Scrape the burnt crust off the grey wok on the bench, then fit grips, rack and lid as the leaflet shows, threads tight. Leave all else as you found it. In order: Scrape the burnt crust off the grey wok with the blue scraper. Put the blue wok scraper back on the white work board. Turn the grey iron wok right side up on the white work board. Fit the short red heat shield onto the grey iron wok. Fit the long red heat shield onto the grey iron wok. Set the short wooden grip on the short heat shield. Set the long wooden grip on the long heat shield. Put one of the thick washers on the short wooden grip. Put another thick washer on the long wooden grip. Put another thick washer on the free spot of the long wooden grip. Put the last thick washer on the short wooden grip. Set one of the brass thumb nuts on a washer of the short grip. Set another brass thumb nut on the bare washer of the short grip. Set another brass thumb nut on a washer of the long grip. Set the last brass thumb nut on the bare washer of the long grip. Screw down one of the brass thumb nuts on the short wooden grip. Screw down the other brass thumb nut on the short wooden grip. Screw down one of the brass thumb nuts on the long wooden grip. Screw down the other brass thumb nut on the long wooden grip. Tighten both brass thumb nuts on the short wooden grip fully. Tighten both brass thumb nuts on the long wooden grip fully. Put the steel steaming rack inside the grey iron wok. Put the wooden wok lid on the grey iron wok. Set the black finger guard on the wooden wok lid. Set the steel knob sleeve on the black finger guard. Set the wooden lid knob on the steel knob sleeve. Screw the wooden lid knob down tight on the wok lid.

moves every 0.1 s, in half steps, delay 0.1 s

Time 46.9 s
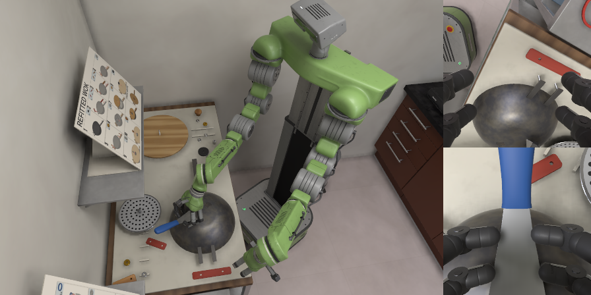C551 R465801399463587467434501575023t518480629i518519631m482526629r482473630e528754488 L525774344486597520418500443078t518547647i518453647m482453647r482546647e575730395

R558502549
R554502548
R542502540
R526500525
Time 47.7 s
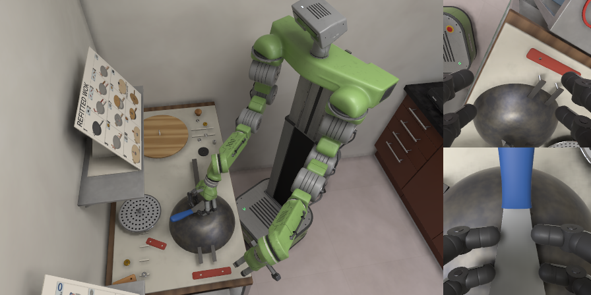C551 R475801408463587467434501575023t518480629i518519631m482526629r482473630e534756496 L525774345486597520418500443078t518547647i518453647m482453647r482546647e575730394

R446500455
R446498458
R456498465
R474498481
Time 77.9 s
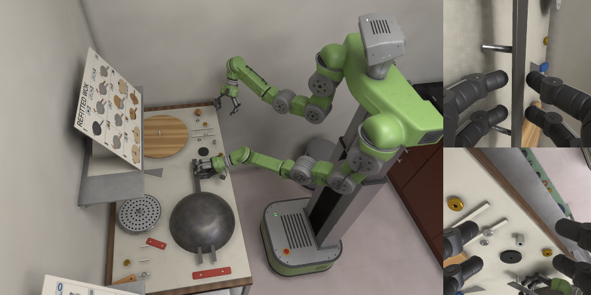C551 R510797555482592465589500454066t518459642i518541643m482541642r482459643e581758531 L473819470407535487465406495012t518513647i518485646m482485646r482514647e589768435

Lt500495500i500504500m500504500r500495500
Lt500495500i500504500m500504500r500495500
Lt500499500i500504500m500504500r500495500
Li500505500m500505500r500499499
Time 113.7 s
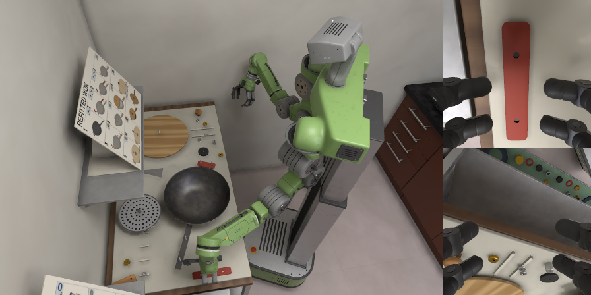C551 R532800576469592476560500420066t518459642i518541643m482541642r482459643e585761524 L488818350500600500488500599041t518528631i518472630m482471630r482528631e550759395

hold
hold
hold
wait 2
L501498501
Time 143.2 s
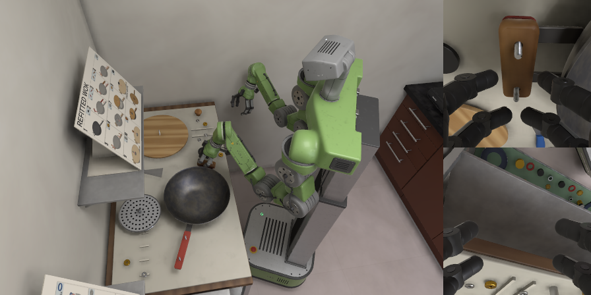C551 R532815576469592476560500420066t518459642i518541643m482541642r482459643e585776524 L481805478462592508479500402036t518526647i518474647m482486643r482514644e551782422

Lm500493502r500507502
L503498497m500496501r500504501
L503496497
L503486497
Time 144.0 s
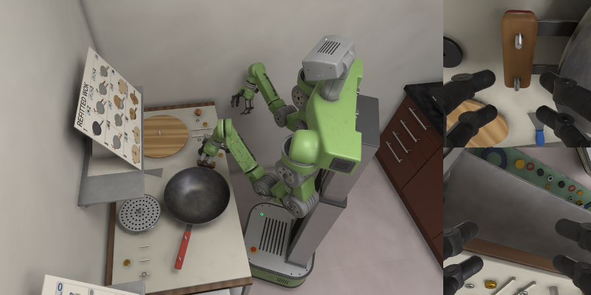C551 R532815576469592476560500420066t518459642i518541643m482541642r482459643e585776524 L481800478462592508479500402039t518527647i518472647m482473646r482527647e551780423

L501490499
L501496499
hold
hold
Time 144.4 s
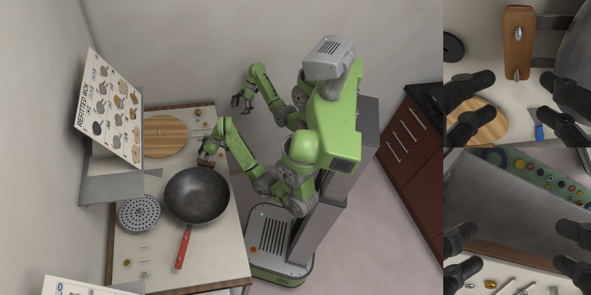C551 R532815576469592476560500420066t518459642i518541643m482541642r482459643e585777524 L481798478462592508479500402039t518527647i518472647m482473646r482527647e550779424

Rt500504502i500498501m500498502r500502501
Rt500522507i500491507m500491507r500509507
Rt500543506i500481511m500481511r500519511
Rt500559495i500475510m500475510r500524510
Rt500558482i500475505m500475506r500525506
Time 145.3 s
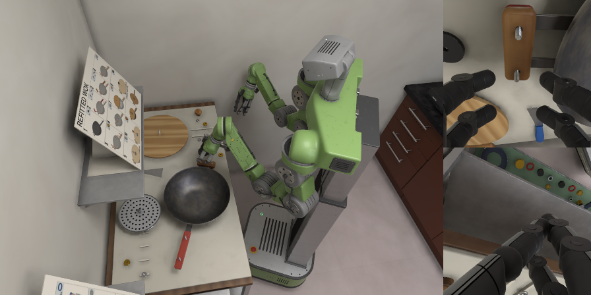C551 R532815576469592476560500420000t518521645i518530658m482510655r482490656e585777524 L481798478462592508479500402039t518527647i518472647m482473646r482527647e550779424

Rt490492500i500476475m500495476r500508476
Rt485484500i500484458m500503460r500501460
Rt486478502i500488458m500505464r500496460
Rt493487500i500496471r500495477
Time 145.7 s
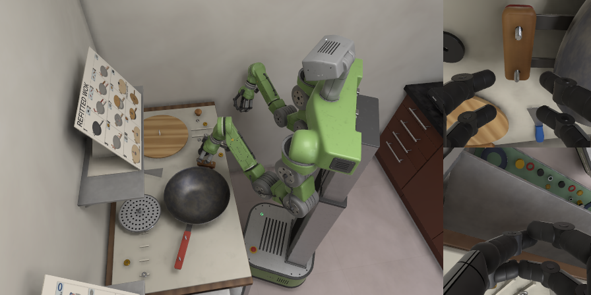C551 R532815576469592476560500420000t505508646i518511628m482507625r482495626e585776524 L481798478462592508479500402039t518527647i518472647m482473646r482527647e550779424

Ri500503490m500503491
Rt499500499i500502497m500503496r500497497
Ri500500498m500501497r500498497
R497496494500502500500t500501500 L497498497
R490494490501506499500t500502500 L490494496
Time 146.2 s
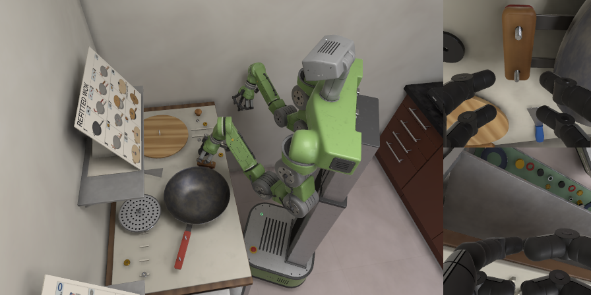C551 R532815576469592476560500420000t500499646i518512609m482511609r482489609e585776524 L481798478462592508479500402039t518527647i518472647m482473646r482527647e550779424

R472486480500514497500t500501500 L476490497
R454478468501522496500t500500501i500499499 L460484496
R436470454501532493500t500500501 L449480496
R420466445503540491500 L445480495
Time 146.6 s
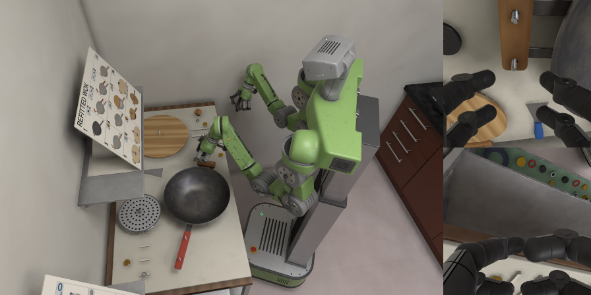C551 R525813572469593481550499413000t500500646i518512608m482511608r482489608e583776520 L475796478462592508479500402039t518527647i518472647m482473646r482527647e545776426

R412460439501544490500 L453482497
R409458436501546490500 L467486497
R407458435501546490500 L483490498
R406458436503546491500
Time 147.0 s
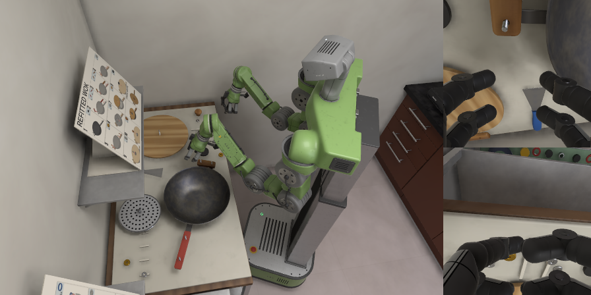C551 R507805560471595492520497402000t500500647i518511608m482511608r482489608e578772516 L466793478462592508479500402039t518527647i518472647m482473646r482527647e540774429

R407458438501546493500
R407460438501546493500 L501500499
R415462442501544493500 Le497506503
R425466449501538493500
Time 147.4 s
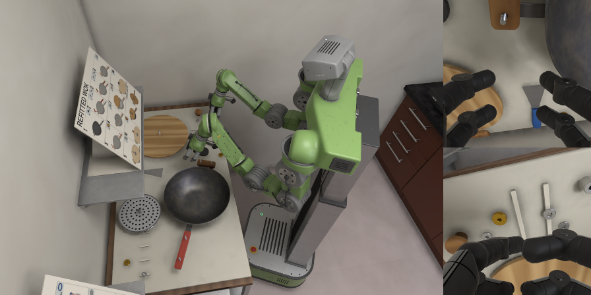C551 R488797547477597502488499401000t500500647i518511608m482511608r482489608e565765515 L466792478462592508479500402039t518527647i518472647m482473646r482527647e540774429

R444474461500528494500
R465482473500518497500
R484490485500510500500
hold
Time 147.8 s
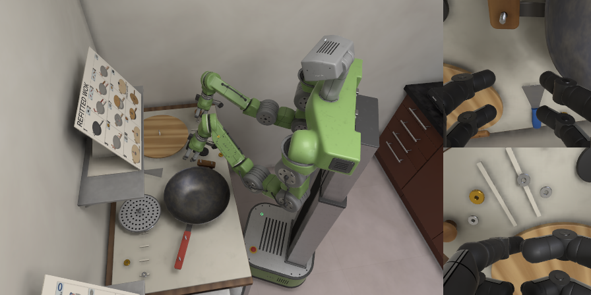C551 R478793540481598506471500404000t500500647i518511608m482511608r482489608e558760514 L465793478462592508479500402039t518527647i518472647m482473646r482527647e540775429

R501498499
R503498500500500500500
hold
hold
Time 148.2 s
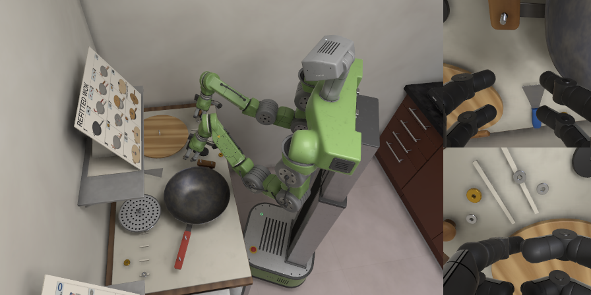C551 R477792540481598506469500405000t500500647i518511608m482511608r482489608e558759513 L466792478462592508479500402039t518527647i518472647m482473646r482527647e540775429

B500499502
R501498499 B500495509
B500488520
B501481532
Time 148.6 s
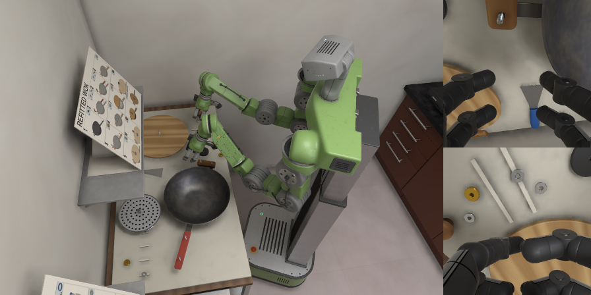C551 R476792539481598506470500404000t500500647i518511608m482511608r482489608e557759514 L465793476462592508481500402039t518527647i518472647m482473646r482527647e540775429

B501475542
B502470552
B502466560
B503462568
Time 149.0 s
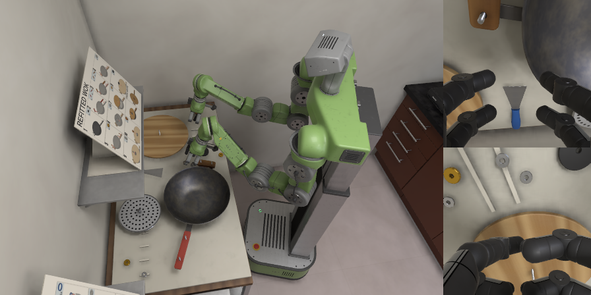C551 R467792532480598503485500401000t500500647i518511608m482511608r482489608e550759519 L466792468461592502496500400039t518527647i518472647m482473646r482527647e546775433

B503458574
B504454579
B504453582
B504452584
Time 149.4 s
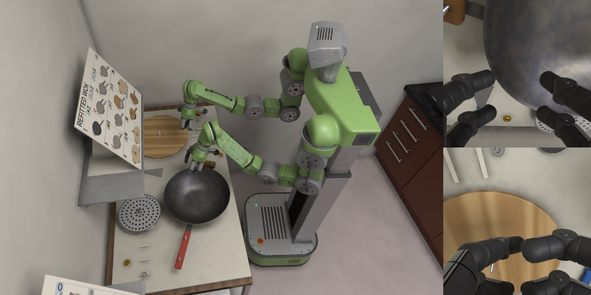C551 R457792520480598499504500400000t500500647i518511608m482511608r482489608e542759523 L467792458461592494515500401039t518527647i518472647m482473646r482527647e552775437

B504452585
B504452584
B504453582
B503455578
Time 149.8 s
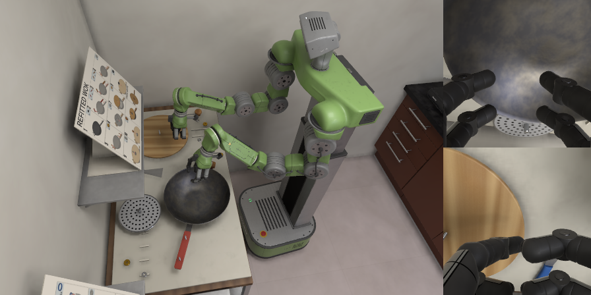C551 R446792502481598494531500405000t500500647i518511608m482511608r482489608e526759527 L473792444464592484541500409039t518527647i518472647m482473646r482527647e561775448

B503459572
B503463565
B502468557
B501472548
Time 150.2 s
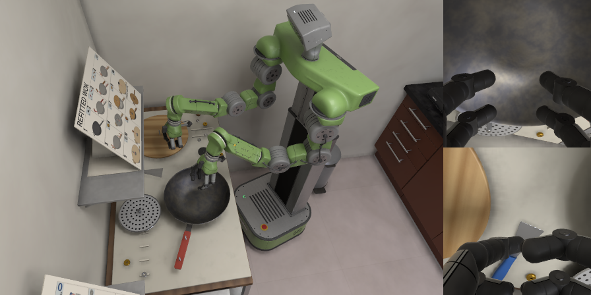C551 R442792487483598490548500412000t500500647i518511608m482511608r482489608e516759527 L479792436468592478557500418039t518527647i518472647m482473646r482527647e565775456

B501478539
B501484528
B500491517
hold
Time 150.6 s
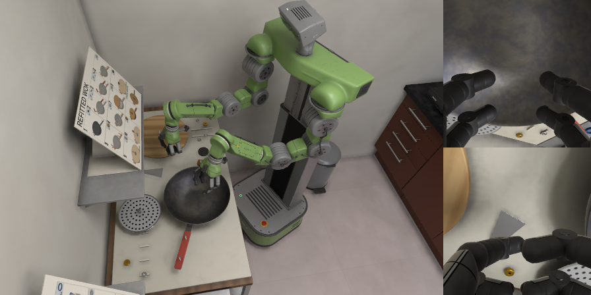C551 R441792480484598489555500417000t500500647i518511608m482511608r482489608e512759526 L482792433470592475564500423039t518527647i518472647m482473646r482527647e567775460

hold
hold
hold
hold
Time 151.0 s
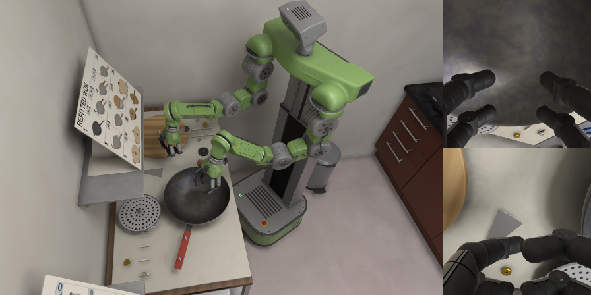C551 R441792480483598489556500417000t500500647i518511608m482511608r482489608e512759526 L483792432470592475564500423039t518527647i518472647m482473646r482527647e567775460

R497500506499506501500
R493502510496516502500
R486504520493530502500
R480506528492542503500
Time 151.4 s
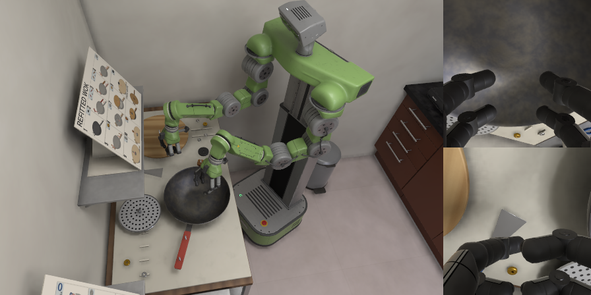C551 R439793482482598488546498411000t500500647i518511608m482511608r482489608e512760528 L483793432470592475564500423039t518527647i518472647m482473646r482527647e567775460

R473508535490554505500
R469510539487562505500
R467512543486566506500
R466512542486568506500
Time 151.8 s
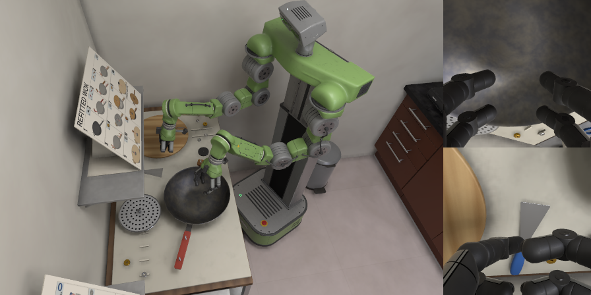C551 R434795488475596489512492401000t500500647i518511608m482511608r482489608e512761530 L483792432470592475564500423039t518527647i518472647m482473646r482527647e567775460

R466512542486568506500
R466510542487568505500
R466510542486566506500
R467510541486566506500
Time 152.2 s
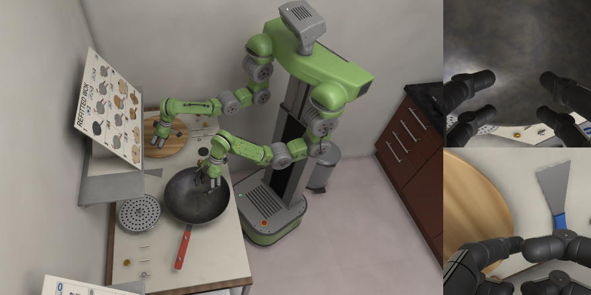C551 R425798498467594494460481410000t500500647i518511608m482511608r482489608e512762533 L483792432470592475564500423039t518527647i518472647m482473646r482527647e567775460

R466512542485566508500
R466510542480564509500
R466510542478564512500
R469512542475564512500
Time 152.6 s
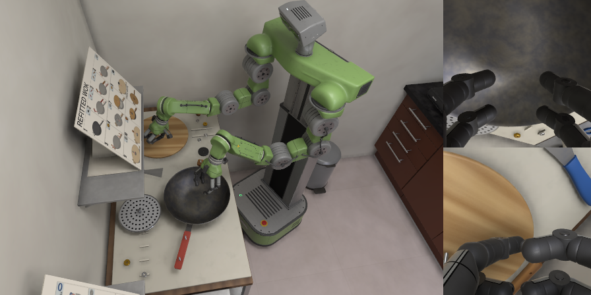C551 R417800506461592499426468440000t500500647i518511608m482511608r482489608e511764535 L483793432470592475564500423039t518527647i518472647m482473646r482527647e567775460

R469510542475562512500
R467510541475560512500
R466510542474562514500
R466512542474562514500
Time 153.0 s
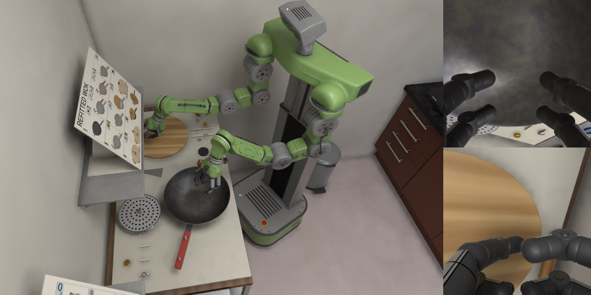C551 R409803515454589501412454484000t500500647i518511608m482511608r482489608e510765538 L483792432470592475564500423039t518527647i518472647m482473646r482527647e567775460

R466510542475562515500
R466510539475562515500
R467512541474562514500
R467510541471560514500
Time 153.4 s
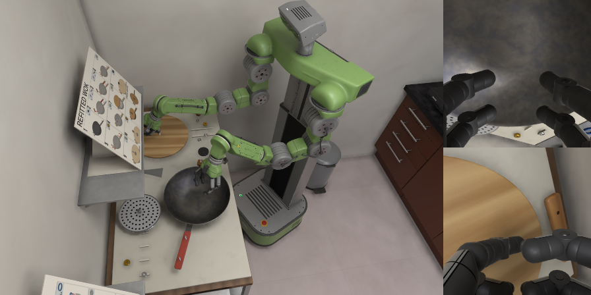C551 R402805522448585506418448526000t500500647i518511608m482511608r482489608e509766539 L483792432470592475564500423039t518527647i518472647m482473646r482527647e567775460

R467510541468558517500
R466512542467556518500
R466510542462554520500
R469510542462554520500
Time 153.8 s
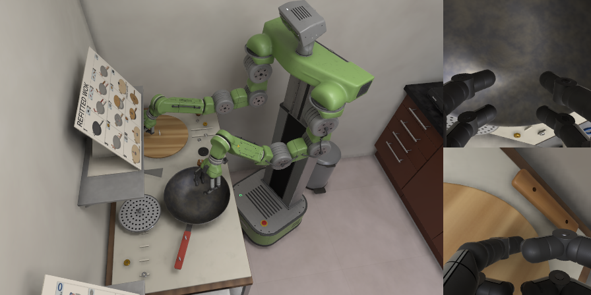C551 R394808532442581509447454571000t500500647i518511608m482511608r482489608e506768541 L483792432470592475564500423039t518527647i518472647m482473646r482527647e567775460

R469510542462554520500
R467510541464554521500
R466512542464554521500
R466510539464552521500
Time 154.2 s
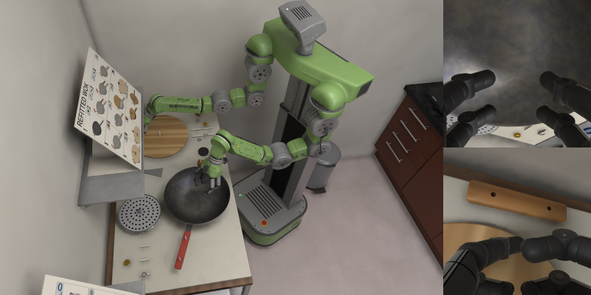C551 R386811541435575512485471595000t500500647i518511608m482511608r482489608e503770543 L483792432470592475564500423039t518527647i518472647m482473646r482527647e567775460

R469510539462550520500
R471510536467548518500
R478510529474538514500
R485508519482528510500
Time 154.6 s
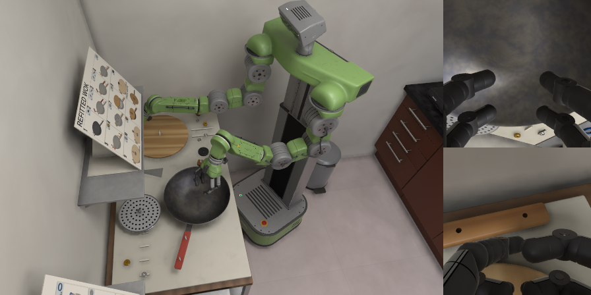C551 R379813548432571517519495598000t500500647i518511608m482511608r482489608e499770545 L483792432470592475564500423039t518527647i518472647m482473646r482527647e567775460

R493506510490516507500
hold
hold
hold
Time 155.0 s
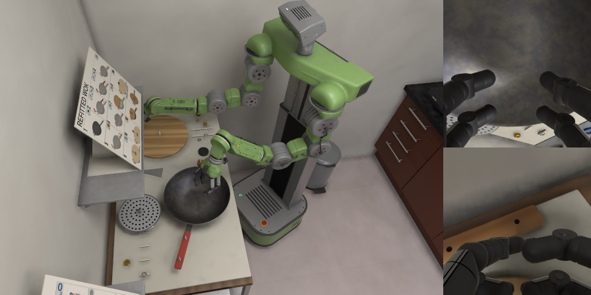C551 R378814550431570519526500597000t500500647i518511608m482511608r482489608e499771545 L483792432470592475564500423039t518527647i518472647m482473646r482527647e567775460

hold
hold
R503496497
hold
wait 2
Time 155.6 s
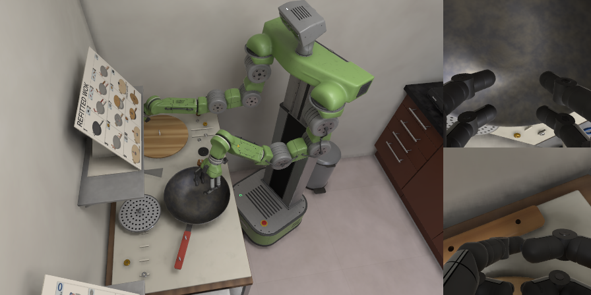C551 R378814549431570519526500597000t500500647i518511608m482511608r482489608e499771545 L483793432470592475564500423039t518527647i518472647m482473646r482527647e567775460

R493504504
R482510508
R468520511
R459524511
R462524511
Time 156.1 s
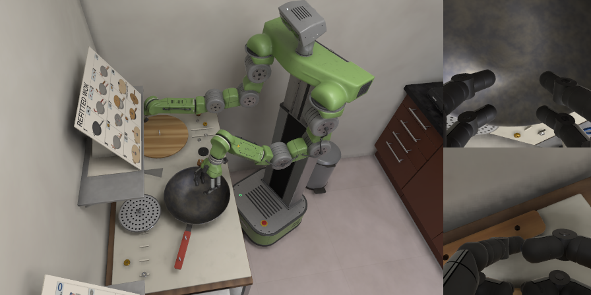C551 R374817551431570519526500597000t500500647i518511608m482511608r482489608e495770545 L483792432470592475564500423039t518527647i518472647m482473646r482527647e567775460

R475520509
R490516505
R499510501499500501500
R503506500
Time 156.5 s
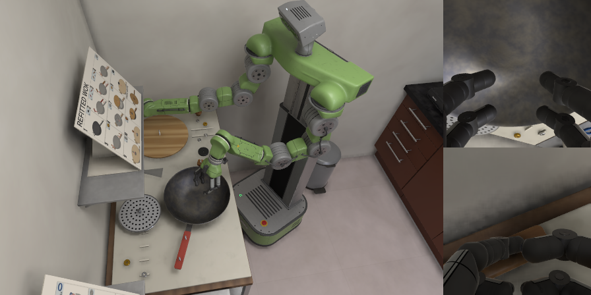C551 R368822552431570519526500597000t500500647i518511608m482511608r482489608e488768545 L483793432470592475564500423039t518527647i518472647m482473646r482527647e567775460

R504502501
R503502508
R500502514
R499500524
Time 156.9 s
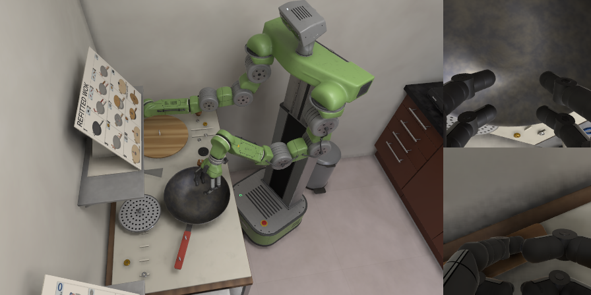C551 R368822553430569518526500597000t500500647i518511608m482511608r482489608e488768546 L483792432470592475564500423039t518527647i518472647m482473646r482527647e567775460

R501502531
R500502535
R501502537
R501502537t499502499
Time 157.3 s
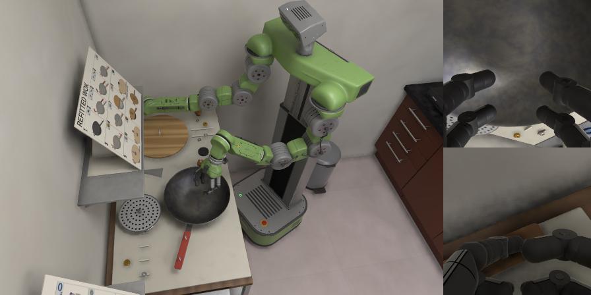C551 R367822559430569518526500597000t500499647i518511608m482511608r482489608e487768549 L483792432470592475564500423039t518527647i518472647m482473646r482527647e567775460

R501502537
R500502535t499503499
R498502537
R500504538
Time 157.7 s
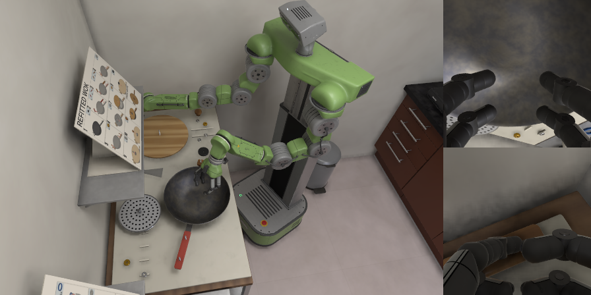C551 R366822566430569518526501597000t500498648i518511608m482511608r482489608e486767552 L483792432470592475564500423039t518527647i518472647m482473646r482527647e567775460

R501504537t500503498
R501504537t500504498
R501502537t500503498
R505502532501502499500
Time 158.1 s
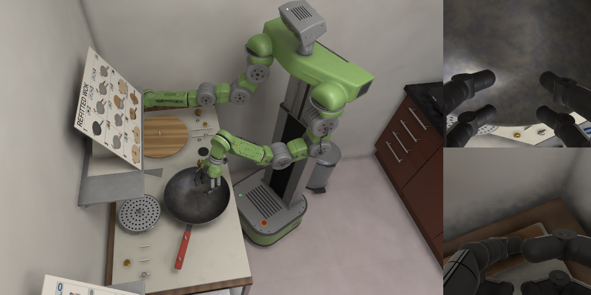C551 R366822572430569518526501597000t500500647i518511608m482511608r482489608e485766555 L483792432470592475564500423039t518527647i518472647m482473646r482527647e567775460

R512502525500504500500t500502500
R522502515500508500500t500500501
R533502506500512500500t500501500
R538500500501514499500t500503498
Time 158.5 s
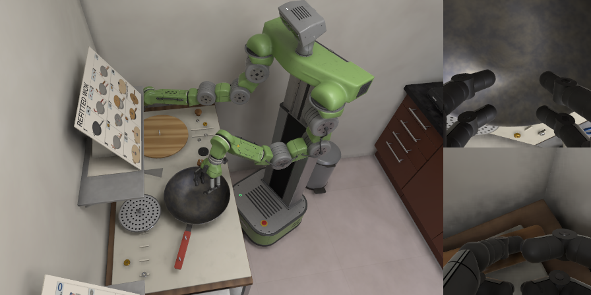C551 R367822577431569520528501596000t500499648i518511608m482511608r482489608e487767556 L483793432470592475564500423039t518527647i518472647m482473646r482527647e567775460

R538500497501512499500
R537500493500512500500t499503498
R535500492500514500500t499501499
R535498489500514500500
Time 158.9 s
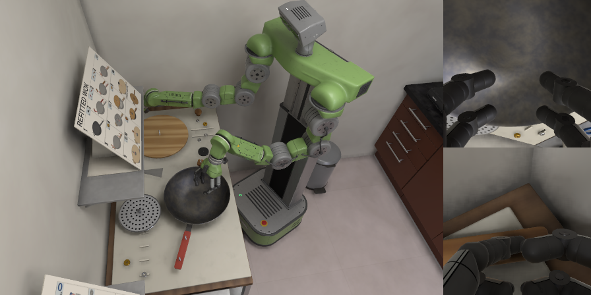C551 R374823577433569526536500593000t501502646i518511608m482511608r482489608e493771554 L483792432470592475564500423039t518527647i518472647m482473646r482527647e567775460

R535498489500512500500t499499500
R535498486500512500500
R533498485500512500500t499499500
R532500483500514500500t499498501
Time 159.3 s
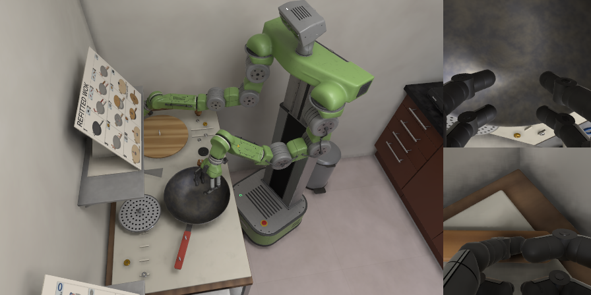C551 R382823575436569533546501589000t500501646i518511608m482511608r482489608e500774551 L483792432470592475564500423039t518527647i518472647m482473646r482527647e567775460

R531500482501514499500
R529500481500512497500
R530500479499512499500t499498500
R531500488500514500500
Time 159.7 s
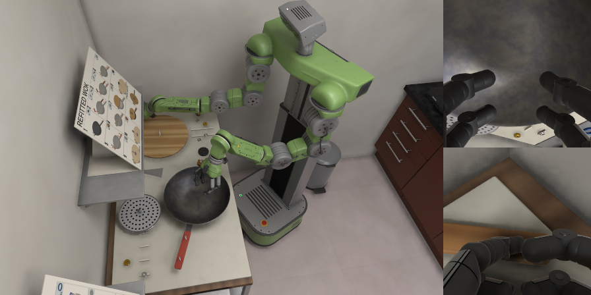C551 R387822572439570538553500585000t500501647i518511608m482511608r482489608e502775549 L483792432470592475564500423039t518527647i518472647m482473646r482527647e567775460

R530502495500514500500t499496501
R526502502500512500500t499499500
R523502505500510500500
R516500504
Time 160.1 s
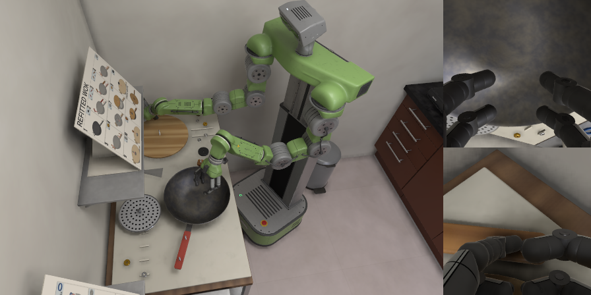C551 R392822570442569543560501580000t501496648i518511608m482511608r482489608e506776547 L483792432470592475564500423039t518527647i518472647m482473646r482527647e567775460

R509500503500502497500t499503498
R504494501
R503488500t499504498
R506480497
